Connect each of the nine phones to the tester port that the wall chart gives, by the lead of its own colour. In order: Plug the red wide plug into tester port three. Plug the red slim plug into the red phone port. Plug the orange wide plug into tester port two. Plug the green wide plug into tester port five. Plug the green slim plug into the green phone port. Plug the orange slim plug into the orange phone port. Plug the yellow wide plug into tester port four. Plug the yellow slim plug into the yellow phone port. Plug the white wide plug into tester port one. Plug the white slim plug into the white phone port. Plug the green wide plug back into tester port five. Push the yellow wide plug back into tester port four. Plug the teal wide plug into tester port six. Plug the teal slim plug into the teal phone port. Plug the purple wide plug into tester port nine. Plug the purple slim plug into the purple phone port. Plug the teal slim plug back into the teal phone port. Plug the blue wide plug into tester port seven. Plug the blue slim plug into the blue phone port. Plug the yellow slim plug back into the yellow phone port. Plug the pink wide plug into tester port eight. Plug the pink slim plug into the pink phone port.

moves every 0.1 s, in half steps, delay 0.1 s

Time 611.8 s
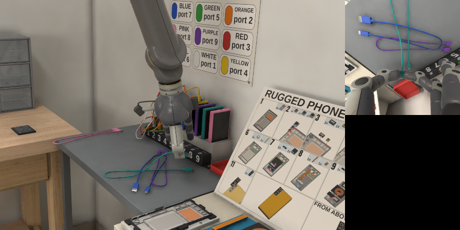C516 R510599500516598513503487599007t500483659i530600675m500513661r470595676e457447463

R472490492503532518500e499492489
R474490493503532518500e499492486
R473488495503532518500
R471488496503532518500
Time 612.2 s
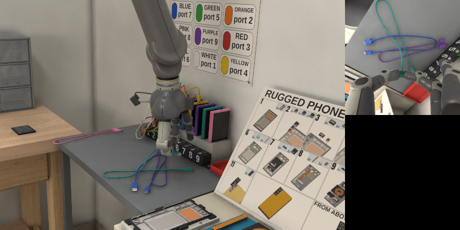C516 R504597498507599512530486594007t500483659i530600675m500513661r470595676e457444461

R473490495504532517500
R474490496504532517500
R476488500504530517500
R475488505507530516500
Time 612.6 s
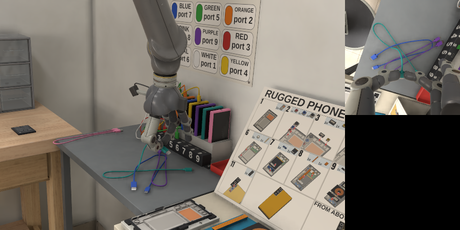C516 R498594498497599514554489583007t500483659i530600675m500513661r470595676e456442458

R475488508511532515500
R477488509514532512500
R480488511512532510500
R480488517512532513500
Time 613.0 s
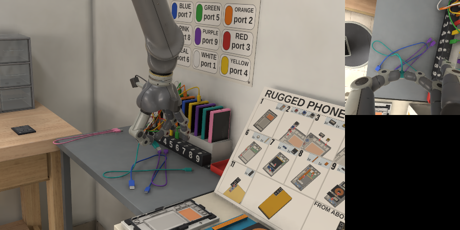C516 R492591500492597524574490566007t500483659i530600675m500513661r470595676e456440453

R485490521514532512500
R492492519515532507500
R495492522516532506500
R498494524516532506500
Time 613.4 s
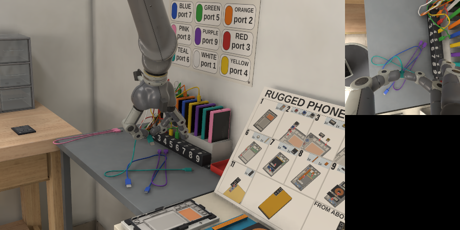C516 R490589505493593536589490545007t500483659i530600675m500513661r470595676e457440446

R502494528517532504500
R505496528517532504500
R505498525517532504500
R506498526517532504500
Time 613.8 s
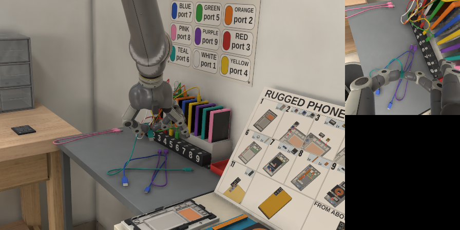C516 R490588511500588547597490520007t500483659i530600675m500513661r470595676e460442437

R508498528519532503500
R509500529518532497500
R509500526516530493500
R512500526518532492500
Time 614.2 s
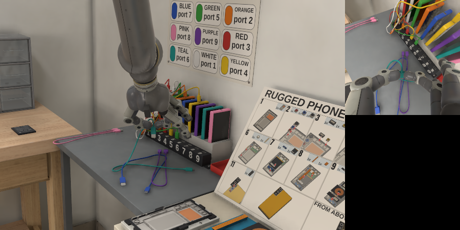C516 R492588518512581557599489494007t500483659i530599675m500513661r470595676e466452422

R513500527518532492500
R516500527516532490500
R515502529516532490500
R515504529518534489500
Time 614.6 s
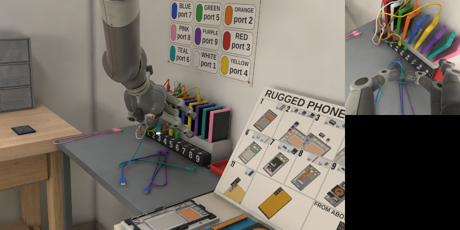C516 R496588523532573560594486468007t500483659i530599675m500513661r470595676e470473405

R515504529518534489500
R514502530518532489500e501624493
R515504529515532489500e498620506
R515504529515534489500e496612520
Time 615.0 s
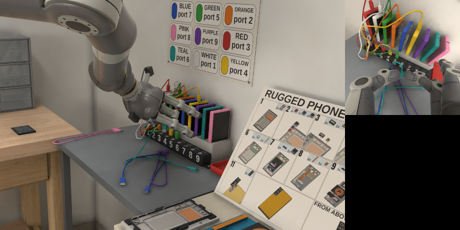C516 R500588530551563558582485444007t500483659i530599675m500513661r470595676e472499400

R514504530518534489500
R512504532518532489500
R512504532515532489500
R513506527513530490500
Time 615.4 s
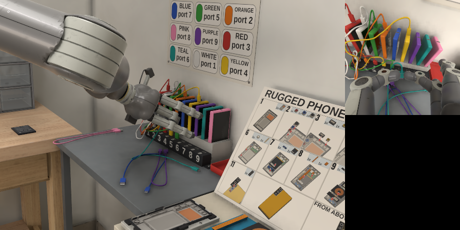C516 R504588535569553550564488424007t500483659i530599675m500513661r470595676e470522406

R513508525512526492500e490558552
R516510524508516494500e504516551
R522512527504508495500e509498542
R526514525
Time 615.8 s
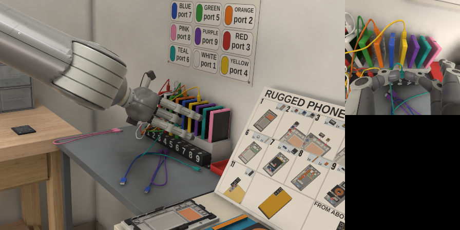C516 R508590541579546541550491414007t500483659i530599675m500513661r470595676e469533417

R524516521
R514508512
hold
R500500500
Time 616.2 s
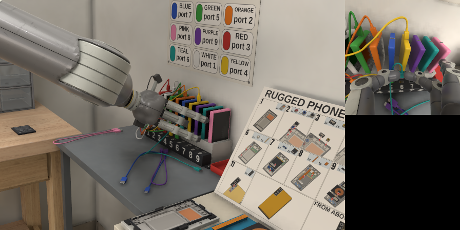C516 R513592544579545541550491414007t500483659i530599675m500513661r470595676e470532422

R500500500
R500502500
R500510497500498494500
R501518496501496490500
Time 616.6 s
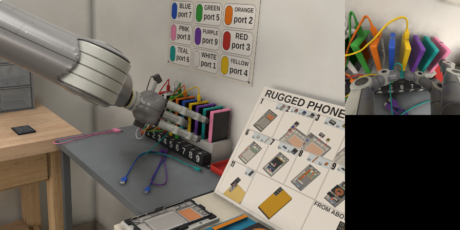C516 R513593544579545541550491414007t500483659i530599675m500513661r470595676e470532422

R501520496499494492500
R500520497499494492500
R498520499499496492500
R498518499e502496510
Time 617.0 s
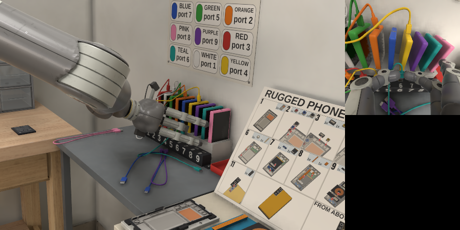C516 R513597544581539544552487416007t500483659i530599675m500513661r470595676e470534422

hold
R501502498
R500502500500500500500
hold
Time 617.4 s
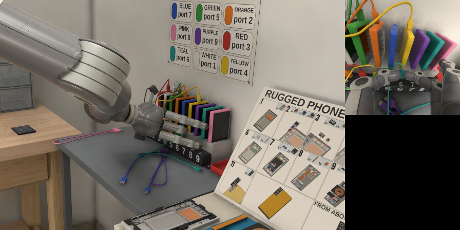C516 R513599543581538544553486416007t500483659i530599675m500513661r470595676e470533423

hold
R500502500
R500504500
R500506503
R500506503
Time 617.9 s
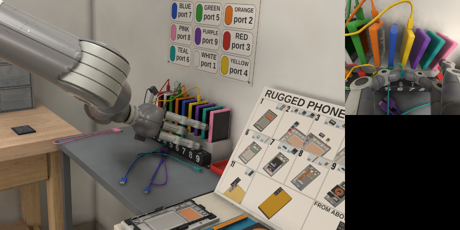C516 R513600543581538544553486416007t500483659i530599675m500513661r470595676e470533423

R502506501
R502504501
R502504501
hold
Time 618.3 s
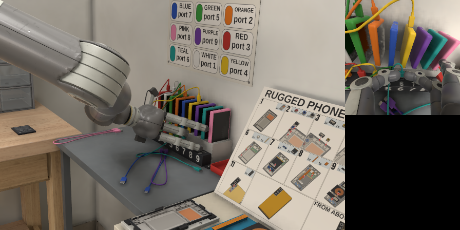C516 R513601544581538544553486416007t500483659i530599675m500513661r470595676e470534424

hold
R502498501
R502496501
R502496501497500503500
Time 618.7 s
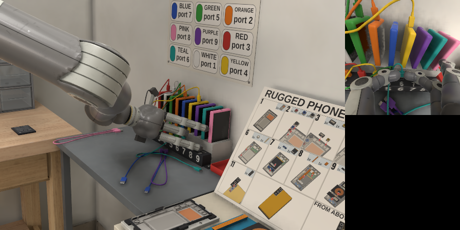C516 R513600544581538544553486416007t500483659i530599675m500513661r470595676e470534424

R500496500493500508500
R500498500494500510500
R499498502495500509500
R499500502496500505500
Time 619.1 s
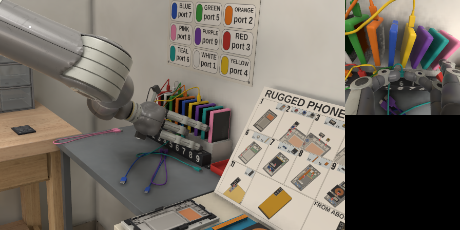C516 R513600544579544543553486417007t500483659i530600675m500513661r470595676e471531424

R502502501
R502504501
R500506500
hold
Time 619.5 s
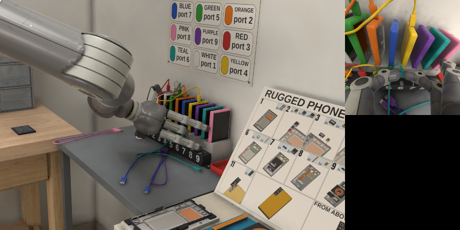C516 R513600544578546542553485417007t500483659i530600674m500513661r470595676e471530425

hold
hold
Rt500516490i500498501m500476484
R503504500t500517489m500474483
R503506500
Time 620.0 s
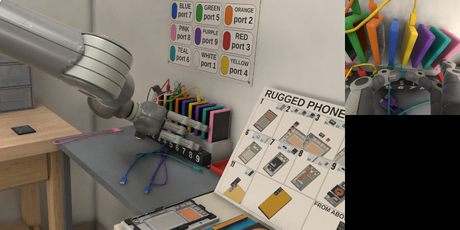C516 R513601544578546542553485417007t500483659i530600674m500513661r470595676e471530425

R500508500i500498501
R502510501
R502512501
R502514501
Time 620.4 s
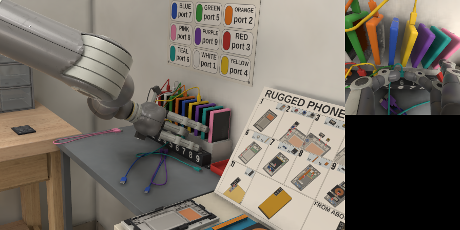C516 R513601544579545542553485417007t500483659i530600674m500513661r470595676e471531425

R502516501500500503500
R502516501
hold
hold
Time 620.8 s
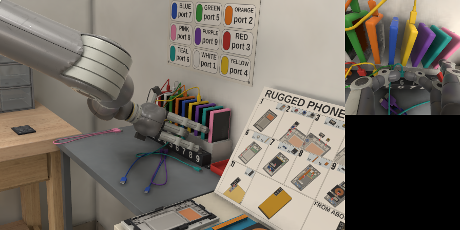C516 R513602544578545543553486417007t500483659i530599675m500513661r470595676e471531425

R502516501
R502518501
R502520501
hold
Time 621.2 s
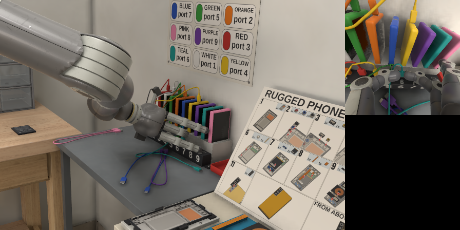C516 R513602544578545543553486417007t500483659i530599675m500513661r470595676e471531425

R502522501
hold
R503522503
hold
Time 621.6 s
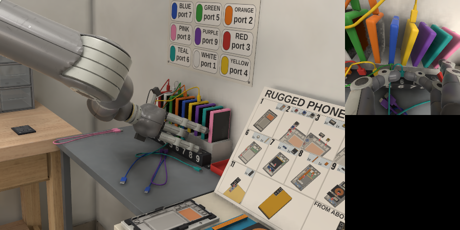C516 R513602544579545543554485417007t500483659i530599675m500513661r470595676e471531425

hold
R503524500497500500500
R503526500494500500500
R504526501494502500500
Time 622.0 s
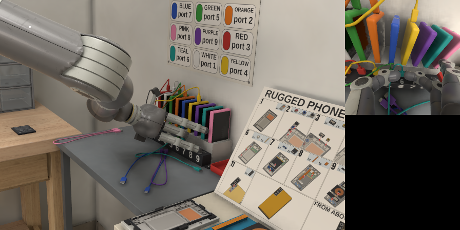C516 R513603544579545542554484417007t500483658i530599675m500514661r470595676e471531425

R506526500496502499500
hold
R504524498499500502500
hold
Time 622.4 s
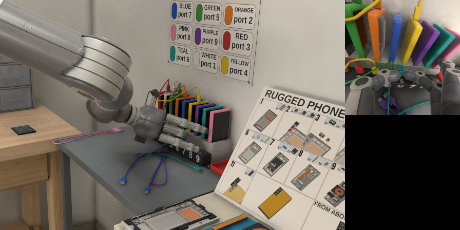C516 R513603544580544541553480417007t500483658i530599675m500514661r470595676e471532427

hold
hold
R503518500t500515491i500501499m500475483r500503499
R500516500t500509495i500512493m500485491r500508496
Rt500501499i500521487m500498497r500519489
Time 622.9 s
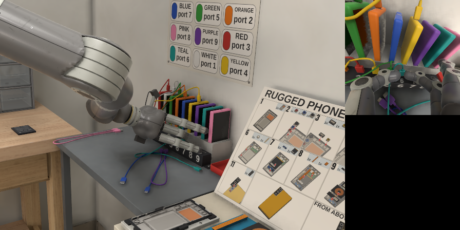C516 R513604544580544540553480417007t500483658i530599675m500514662r470596676e471532427

Rt500498500i500521486m500503499r500517490
Rt500497500i500515488m500503498r500514491
R502504501i500506495m500503499r500518485
R500496500t500496501i500505496m500501500r500512490
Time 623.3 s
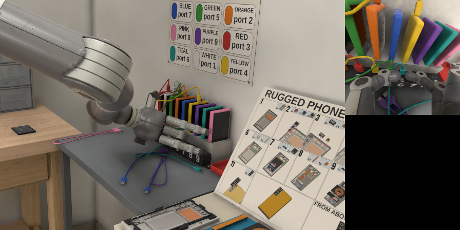C516 R513605543580545541553481417009t500483657i530621660m500516660r470615665e470532427

R500486500503498500500r500507494
R502478501504498498500
R502478501504498498500t500498501
R506486502507494498500
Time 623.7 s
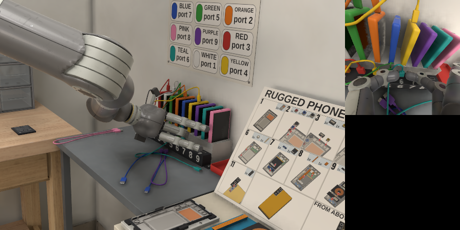C516 R513602544579544542554482418013t500480658i530623659m500517660r470625656e471531425

R507494501511492496500
R509498502516490493500t500500501
R509498505518488492500
R510500503515488495500
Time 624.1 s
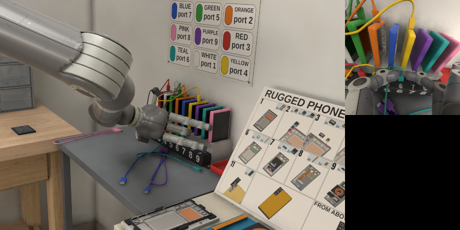C516 R515600544578536551559488420013t500480658i530623659m500517660r470625657e471530422

R509500502511490496500
hold
Rt500500501
hold
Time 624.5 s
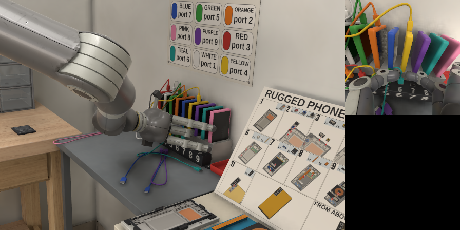C516 R516600545575531558563491423013t500481658i530623659m500517660r470625657e471530419

Rt500501500
Rt500504500m500496500
R499502502t500504498i500501499m500494498r500498502
R497502500t500508495i500498502m500487493r500493506
Rt500513492i500494505m500481488r500493506
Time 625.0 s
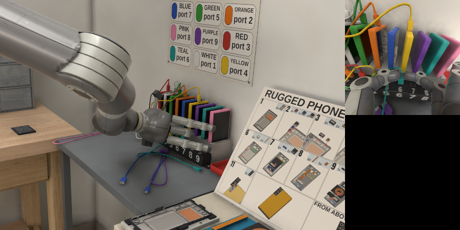C516 R516600545575531558563491423007t500483658i530623659m500514660r470625657e471530419

R500502500t500510495i500491507m500487493r500493506
R499504502t500505498i500489508m500494498r500492506
R497508503t500502500i500488509m500498501r500492506
R499510504502498501500t500500501i500489508m500501502r500492506
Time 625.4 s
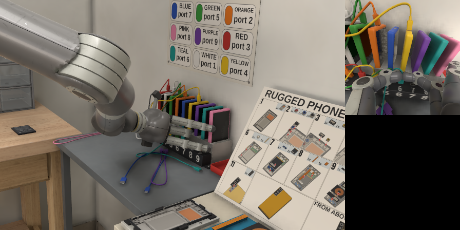C516 R515600544576531557562491422000t500487656i530617664m500508657r470616664e470530419

R500512506i500495504r500494504
R500514506i500498501m500501501r500500499
R502514504i500500499r500506495
R502516504i500501499m500501501r500505496
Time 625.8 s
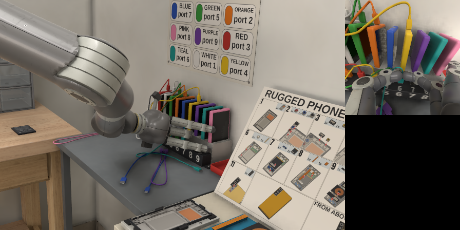C516 R516600544576530557562492422000t500487657i530617664m500509659r470608670e470531419

R503518503i500503498r500505496
R503520503t500500501i500504497r500505497
R503518503r500505496
Ri500503498r500504497
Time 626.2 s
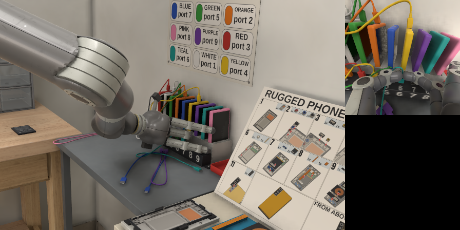C516 R516601545576530558562492422000t500488656i530619662m500510659r470616664e470532419

Ri500502498r500503497
R503518500r500506495
Ri500502498
Ri500502498
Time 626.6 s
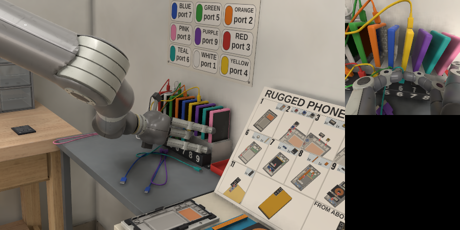C516 R516601545575530558563492423000t500488656i530620661m500511659r470617664e470531419

R502510501t500497502m500502501r500505496
R500504500t500495502m500504501r500504496
Rt500493502m500505501
R500504503t500493501m500504500r500502498
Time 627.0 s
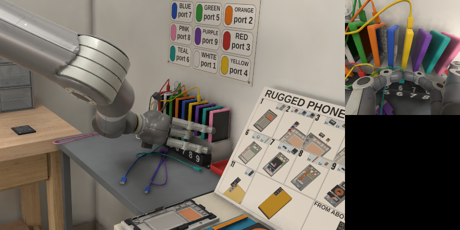C516 R516601545575531558563492423001t500487657i530620662m500512660r470623659e470531419

Rt500493501i500504497m500503500
R497502500t500494502i500505496
R485496490495496503500t500494502i500506494
R472486481491492508500t500495502i500503497e508466472
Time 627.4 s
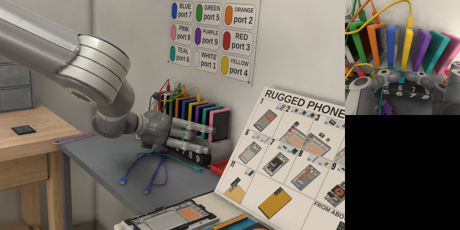C516 R515601544575531558563492423010t500483656i530622660m500516660r470625657e470531419

R464474472484488513500t500498501i500503497
R463466466477482517500t500502500
R476466464473480519500e518376476
R489470464473480519500e512368484
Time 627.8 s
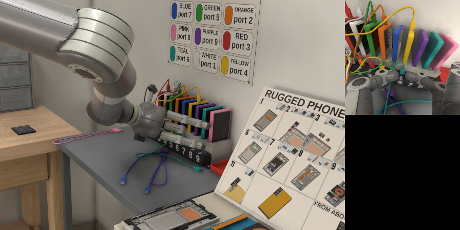C516 R508596539566544561571490430014t500479658i530622659m500517660r470625657e473516412

R497472463473480519500
R514478459472480518500
R529484457471480515500
R538490453471480515500
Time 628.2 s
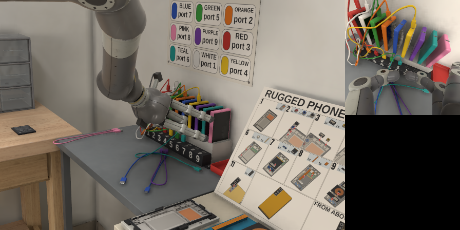C516 R507591530550564558582487444012t500481658i530622659m500517660r470625657e475486412

R539500452469480515500
R539508452465480513500
R539512457468480510500
R535518462469482508500
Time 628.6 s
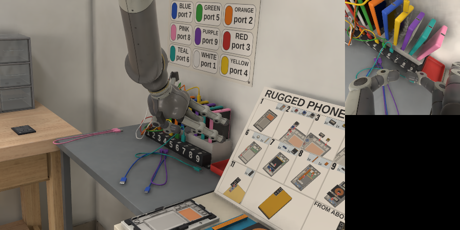C516 R514592519535580548591485461012t500481658i530622659m500517660r470625657e470460427

R532524466469482505500
R530528471470482504500
R527538468468480504500
R525546471466482503500
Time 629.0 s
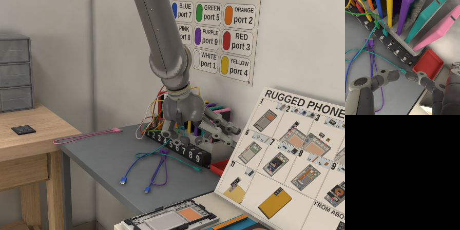C516 R521598511525590535596482478012t500481658i530622659m500517660r470625657e464452453

R515544486474486499500
R505538497483492498500
R501520496
R498506499
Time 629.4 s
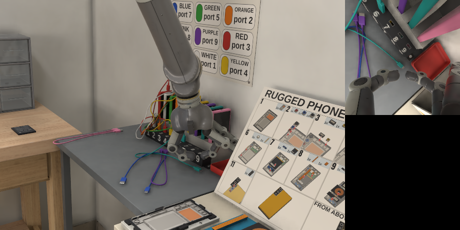C516 R525607507520596520598481491012t500481658i530622659m500517660r470625657e460458472

hold
hold
R501510514500502500500t500496500m500504500
R502520525500504500500
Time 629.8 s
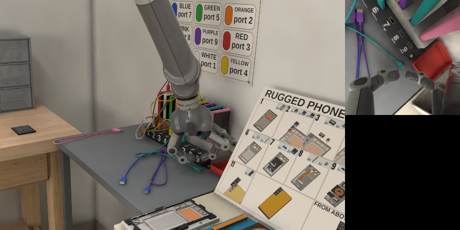C516 R524608506521596519598480492012t500481658i530622659m500517660r470625657e460459474

R499524520500504500500t500497500m500503500
R499522510
R500522500
R501520498
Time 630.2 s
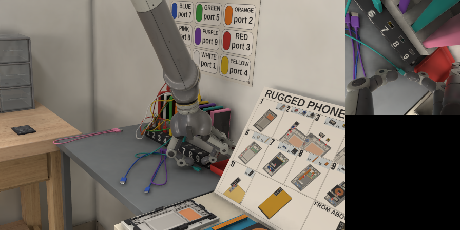C516 R525613510521596519598481489019t500478658i530622659m500520660r470625657e460464477

R500512500
hold
hold
hold
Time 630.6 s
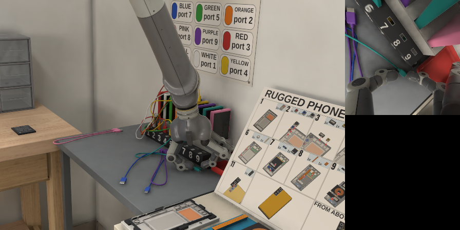C516 R525615510521596519598481489019t500478658i530622659m500520660r470625657e461466477

Rt500505500i500502498m500496500
Rt500506500m500495500
Rm500495500
R500502500t500499500m500499499
Rt500502498i500502499m500494496r500497502
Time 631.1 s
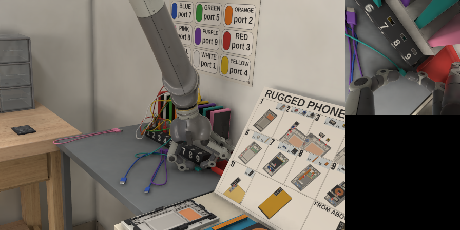C516 R525615510521596519597480489014t500481658i530622660m500519661r470625657e461466477

Rt500504497i500498502m500490494r500493506
Rt500507496i500493505m500488494r500493506
Ri500492506r500492506
Rt500506498i500492506m500494498r500492506
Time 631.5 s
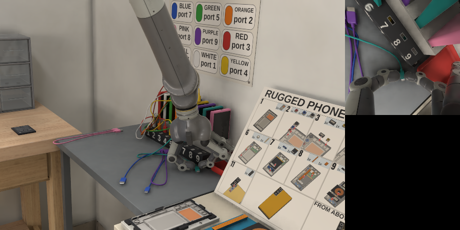C516 R525616510521596519598480489006t500483657i530620662m500512657r470619661e461466477

Ri500492505m500493498r500492506
Ri500492505r500492505
R500496500t500506497i500492505m500491496r500492505
R500492500t500507497i500492505r500492505
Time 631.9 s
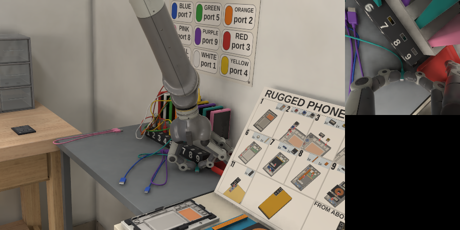C516 R525616510521596519597480490005t500484657i530609669m500513659r470612667e461466477

R500488500i500492505m500490496r500492505
R500488500i500493503m500490495r500492505
R500492500i500496502r500493504
R500496500t500508496i500497501m500489494
